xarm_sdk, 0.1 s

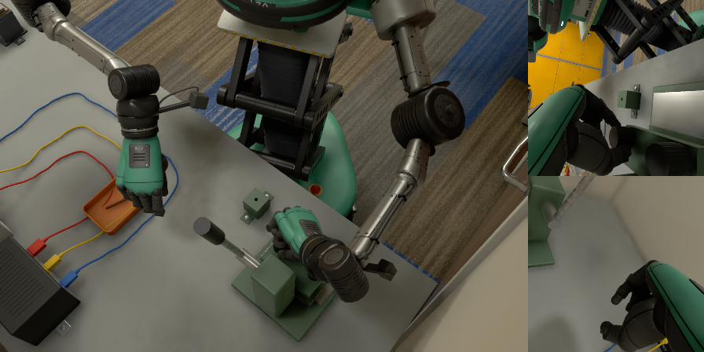R 549 -36 155, 6 2 -100, 93 35 7, 14, tips 15 27 124, 15 67 125, 6 44 74, -9 40 66, -21 39 59. L 534 188 104, 12 -48 -87, 92 39 -9, 11, tips 16 -28 124, 15 -65 125, 7 -45 63, -10 -43 56, -22 -41 51. Base. Camera 853 309 958, -45 -20 -87, -35 94 -4
right.set_servo_cartesian([549.1, -36.1, 155.3, 176.2, 0.0, 110.5])
right.set_gripper_position(122)
right.move_thumb(15.3, 26.7, 124.4)
right.move_index(15.3, 67.3, 125.0)
right.move_middle(6.5, 43.7, 74.2)
right.move_ring(-9.4, 40.1, 65.9)
right.move_little(-21.0, 38.9, 59.4)
left.set_servo_cartesian([533.6, 187.6, 104.1, -174.2, 28.9, 115.9])
left.set_gripper_position(100)
left.move_thumb(15.6, -28.5, 124.3)
left.move_index(15.1, -64.8, 124.7)
left.move_middle(6.5, -44.8, 62.7)
left.move_ring(-10.0, -42.6, 55.9)
left.move_little(-21.6, -41.4, 51.0)
base.move(0.0, 0.0, 0.0)

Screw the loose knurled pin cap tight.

right.set_servo_cartesian([548.7, -36.4, 155.5, 176.1, 0.0, 110.5])
right.set_gripper_position(121)
right.move_thumb(15.3, 26.8, 124.4)
right.move_index(15.2, 67.1, 125.0)
right.move_middle(6.4, 44.1, 74.0)
right.move_ring(-9.5, 40.2, 65.5)
right.move_little(-21.1, 38.9, 59.2)
left.set_servo_cartesian([532.7, 187.8, 105.0, -174.3, 28.4, 116.1])
left.set_gripper_position(0)
left.move_thumb(17.7, -49.5, 116.8)
left.move_index(18.1, -45.8, 117.8)
left.move_middle(6.5, -44.6, 63.3)
left.move_ring(-10.1, -43.0, 55.6)
left.move_little(-20.8, -40.5, 51.5)
base.move(0.1, 0.1, 0.0)
